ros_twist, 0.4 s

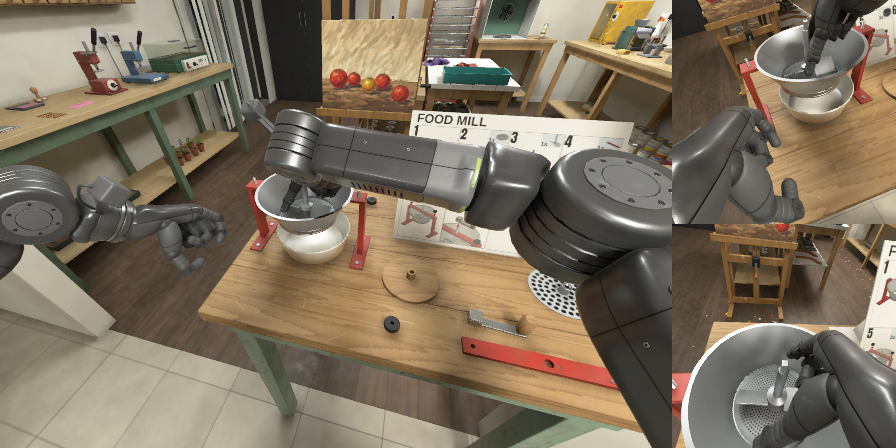R 601 154 974, 23 41 -88, 88 -48 0, 69, tips 15 -11 123, 15 103 125, 7 44 74, -10 40 63, -21 38 58. L 436 281 944, -4 -42 -91, -99 10 0, 25, tips 16 -19 106, 16 -74 107, 6 -44 75, -10 -40 66, -21 -39 60. Base. Camera 163 17 1276, 75 13 -65, 15 -99 -2

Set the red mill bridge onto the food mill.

right_twist: {linear: {x: 0.002, y: -0.003, z: 0.055}, angular: {x: 0.00, y: 0.00, z: 0.00}}
right_gripper: {position: 0.051}
right_thumb: {thumb_x: 0.000, thumb_y: 0.039, thumb_z: 0.004}
right_index: {index_x: 0.000, index_y: -0.037, index_z: 0.004}
right_middle: {middle_x: 0.000, middle_y: 0.000, middle_z: 0.000}
right_ring: {ring_x: 0.000, ring_y: 0.000, ring_z: 0.007}
right_little: {little_x: 0.000, little_y: 0.000, little_z: 0.003}
left_twist: {linear: {x: 0.000, y: 0.000, z: 0.000}, angular: {x: 0.00, y: 0.00, z: 0.00}}
left_gripper: {position: 0.024}
left_thumb: {thumb_x: 0.000, thumb_y: 0.000, thumb_z: 0.000}
left_index: {index_x: 0.000, index_y: 0.000, index_z: 0.000}
left_middle: {middle_x: 0.000, middle_y: 0.000, middle_z: 0.000}
left_ring: {ring_x: 0.000, ring_y: 0.000, ring_z: 0.000}
left_little: {little_x: 0.000, little_y: 0.000, little_z: 0.000}
cmd_vel: {linear: {x: 0.000, y: 0.000}, angular: {z: 0.000}}
